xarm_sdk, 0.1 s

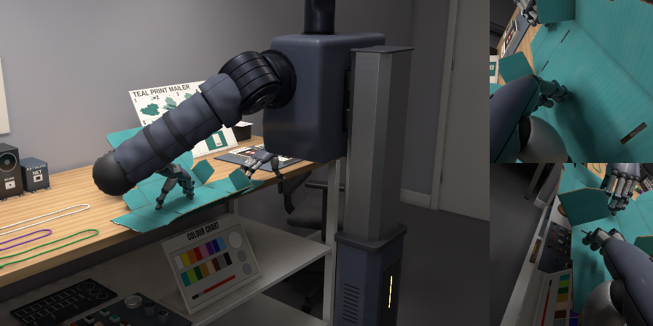R 387 -237 863, -4 15 -99, 21 97 14, 96, tips 15 -36 106, 21 129 107, 4 131 108, -13 131 104, -31 125 83. L 476 72 874, 25 -4 -97, 5 100 -2, 96, tips 14 13 122, 21 -105 124, 5 -107 125, -13 -107 122, -28 -103 103. Base. Camera -639 1066 1418, 62 -73 -28, -76 -65 -1
right.set_servo_cartesian([387.2, -236.9, 863.0, 171.9, -4.1, 168.3])
right.set_gripper_position(850)
right.move_thumb(15.0, -36.4, 106.1)
right.move_index(21.3, 129.4, 107.0)
right.move_middle(4.2, 130.8, 107.7)
right.move_ring(-12.5, 131.2, 104.1)
right.move_little(-30.9, 125.2, 83.1)
left.set_servo_cartesian([475.6, 71.8, 874.1, -178.7, 14.8, 177.2])
left.set_gripper_position(850)
left.move_thumb(14.5, 13.5, 121.5)
left.move_index(20.7, -104.5, 124.3)
left.move_middle(4.5, -106.9, 124.8)
left.move_ring(-12.6, -107.1, 121.8)
left.move_little(-27.9, -103.3, 102.8)
base.move(0.0, 0.0, 0.0)

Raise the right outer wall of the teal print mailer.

right.set_servo_cartesian([363.5, -248.2, 856.4, 163.9, -5.7, 160.0])
right.move_thumb(15.1, -36.4, 106.1)
right.move_index(21.2, 129.2, 107.1)
right.move_middle(4.1, 131.7, 107.5)
right.move_ring(-12.6, 130.8, 104.7)
right.move_little(-30.9, 125.4, 83.0)
left.set_servo_cartesian([474.5, 76.1, 857.5, -179.0, 14.1, 176.9])
left.set_gripper_position(790)
left.move_thumb(18.3, 8.7, 122.7)
left.move_index(23.1, -92.3, 127.3)
left.move_middle(4.5, -106.9, 124.7)
left.move_ring(-12.7, -107.7, 121.6)
left.move_little(-28.2, -104.4, 101.8)
